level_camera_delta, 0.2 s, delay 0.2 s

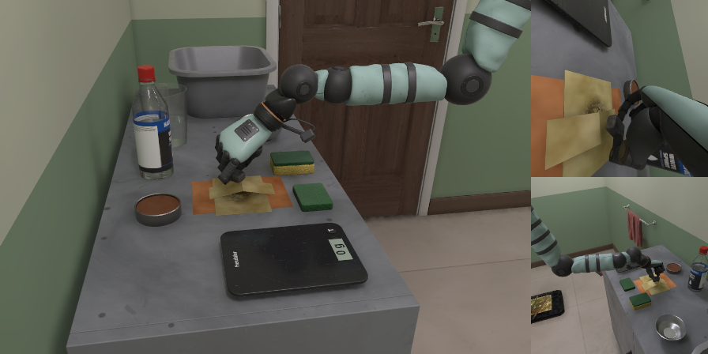R -71 442 884, -35 86 38, -66 6 -75, 11, tips 14 27 109, 22 61 110, 5 45 63, -12 42 56, -28 40 51. Base. Camera 480, 0 45 89, 100 -1 0

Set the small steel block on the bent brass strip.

R498518500499499500489t503507497i499493497m500500500r500501500l500501500 B500500500
